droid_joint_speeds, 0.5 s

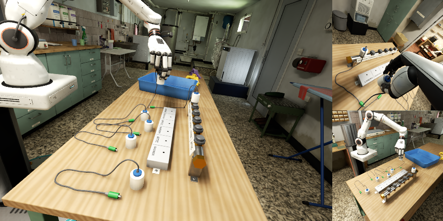R joints -27 26 93 -64 84 88, 638 139 232, 1 0 -100, 36 -93 0, 31, tips 22 40 176, 34 93 178, 8 94 178, -14 61 80, -31 59 73. Torso joints 501. Base. Camera 577 -721 421, 12 90 -42, 99 -7 12

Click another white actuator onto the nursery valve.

[0.32, 0.12, -0.26, 0.06, -0.33, -0.44, 0.88, 0.000, -0.005, 0.003, 0.001, 0.001, 0.002, 0.001, 0.002, 0.000, 0.000, 0.000, 0.000, 0.000, 0.000, 0.000, 0.000, 0.000, 0.000, 0.000]
